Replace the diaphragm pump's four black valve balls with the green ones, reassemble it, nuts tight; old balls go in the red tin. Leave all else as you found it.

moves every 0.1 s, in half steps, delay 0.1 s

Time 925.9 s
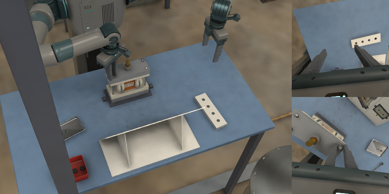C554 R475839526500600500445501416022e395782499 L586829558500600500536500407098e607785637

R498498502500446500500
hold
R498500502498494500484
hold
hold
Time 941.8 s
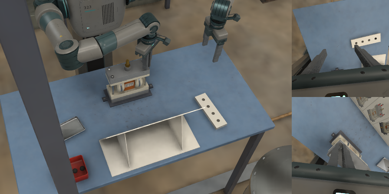C554 R513837541500600500444500417012e436782508 L586829558500600500536500407098e607785637

R500502502498636500500
R500502502498640500500
R500502502500640498500
R500502502500642498500
R500502502500642498500e494462511
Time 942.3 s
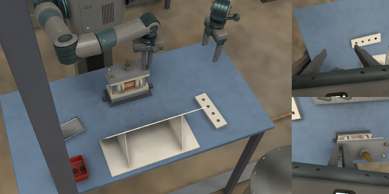C554 R513838541499600500400499493012e435775510 L586829558500600500536500407098e607785637

R500502502498642500500
R500502502498642500500
R502502502498642500500
R502502502498642498500
R502502500498640498500e497456522
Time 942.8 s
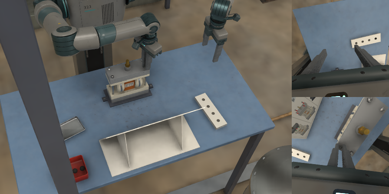C554 R513838541499600500439499579012e433767512 L586829558500600500536500407098e607785637

R502502500498640498500
R502502500498642498500
R502502500498642498500
R502502500498642498500e501450533
R502502500498642498500
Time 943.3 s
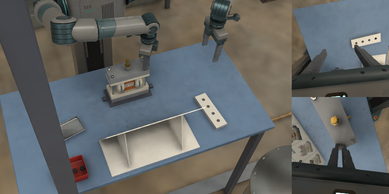C554 R513838542499600501532500595012e433758517 L586829558500600500536500407098e607785637

R502502498498642500500
R502502498498642500500
R502502498498640500500
R500502498496640499500
R500502498496642499500e514442557
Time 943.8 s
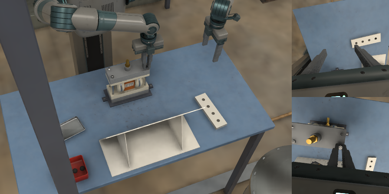C554 R513838542499600501597500525012e433747525 L586829558500600500536500407098e607785637

R500502498496634499500
R500500498498598500500
R500500498498556500500
hold
hold
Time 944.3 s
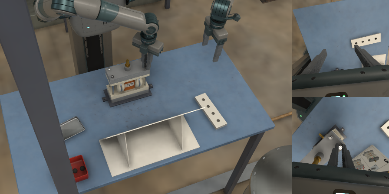C554 R513838542500600501586501449012e434738534 L586829558500600500536500407098e607785637

hold
hold
R500500498498500498510
hold
R498500500
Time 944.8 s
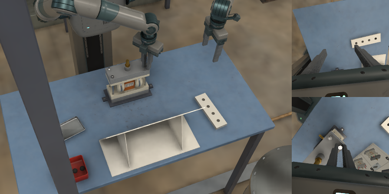C554 R513838541500600501584501446022e435738534 L586829558500600500536500407098e607785637

hold
R495498503500476500500
R496498501500434500500
R498498502500392500500
R498500500500368500500
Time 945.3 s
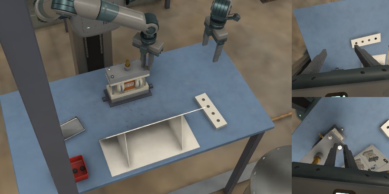C554 R513838542500600500590500456022e434739533 L586829558500600500536500407098e607785637

R498498500500360500500
R498498502500358500500
R498498502500358500500
R496500501500358500500e502558460
R496500501500358500500
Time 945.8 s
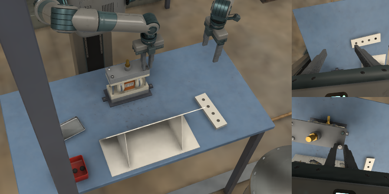C554 R513838541500600500587500548022e433750522 L586829558500600500536500407098e607785637

R496500501500358500500
R498498502502356500500
R498498502502356500500e506554473
R498498502500356500500
R498498502500358500500
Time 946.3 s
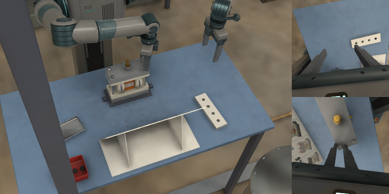C554 R513838541500600500506500600022e433761515 L586829558500600500536500407098e607785637

R498500502500358500500
R498500502500358500500
R498500502500356500500e508546483
R496498501500356500500
R496498501500356500500
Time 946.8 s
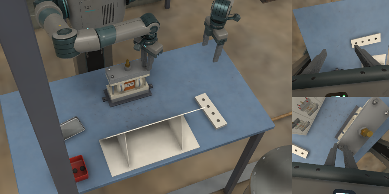C554 R513838541500600500419500558022e434771511 L586829558500600500536500407098e607785637

R496498501500358500500
R498500502500358500500e511538492
R498500502500358502500
R498498502500356502500
R498498502500356502500
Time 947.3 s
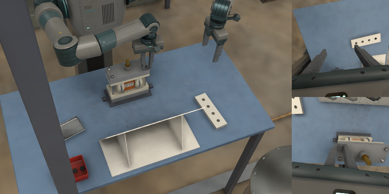C554 R513838541500600500407500463022e435778509 L586829558500600500536500407098e607785637

R498498502500356500500
R498500502500358500500
R496498501500382500500
R496498501500424500500
hold
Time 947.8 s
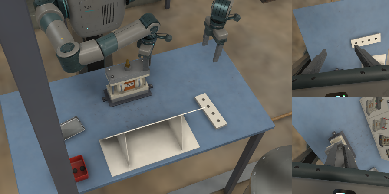C554 R513838541500600500480500402022e437786507 L586829558500600500536500407098e607785637

hold
R498498502500498500484
hold
hold
hold
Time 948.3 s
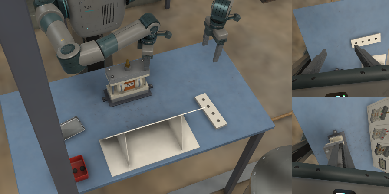C554 R513838541500600500495500400012e437787507 L586829558500600500536500407098e607785637

R498498502500524500500e498490502
R498498502500566500500
R498500502500608500500
R498500502498632500500
R498500502498640500500
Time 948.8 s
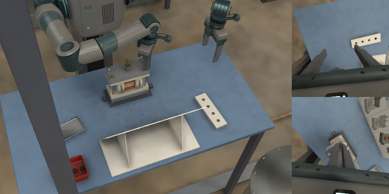C554 R513838541500600500459500409012e436784508 L586829558500600500536500407098e607785637

R498498502498642500500
R498498502500642498500e493466507
R497498504500642498500
R499498504498644498500
R499498504498644500500
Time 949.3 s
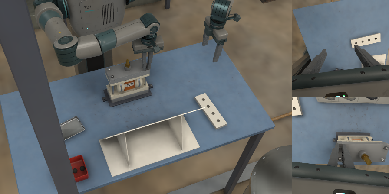C554 R513838541500600500400500495012e434776509 L586829558500600500536500407098e607785637

R499498504498644500500e496462514
R501498504500642498500
R501498504500642498500
R502498502498642498500e495458518
R502498502498644498500
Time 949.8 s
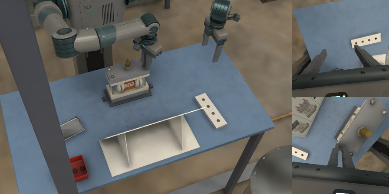C554 R512838541499600500435499576012e434769512 L586829558500600500536500407098e607785637

R504498503498644498500
R504498501498644498500
R504498501498642498500e498450526
R504498501496642497500
R504498499496644497500
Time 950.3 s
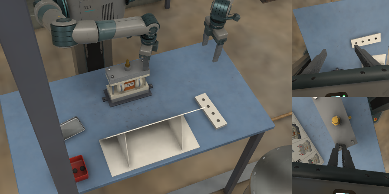C554 R512838542499600501538500592012e433758517 L586829558500600500536500407098e607785637

R504498499496644497500
R502498498496644497500
R502498498496642497500e506446543
R503498496498642500500
R503498496498644500500
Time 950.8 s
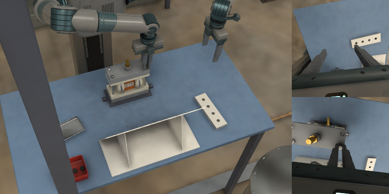C554 R513838542499600501596500527012e433750523 L586829558500600500536500407098e607785637

R501498496498644500500
R501498496496620499500
R501498496496576499500
hold
hold
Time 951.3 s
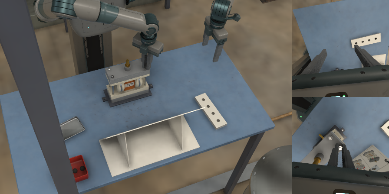C554 R513838542500600501585501448012e434740532 L586829558500600500536500407098e607785637

hold
hold
R499498496498500500510
hold
hold
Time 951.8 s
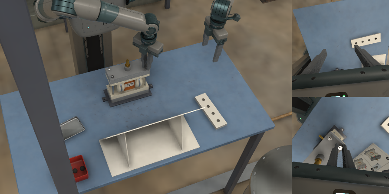C554 R513838542500600501584501446022e434739533 L586829558500600500536500407098e607785637

hold
R495498503500492498500
R495498503500454498500
R496498501500410500500
R498498502500376500500e496548455
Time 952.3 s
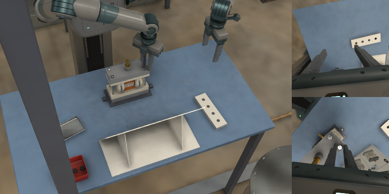C554 R513838541500600500590500456022e434739532 L586829558500600500536500407098e607785637

R498498500500362500500
R498498502500360500500
R498498502500358500500
R498500502500358500500
R498500502500356500500
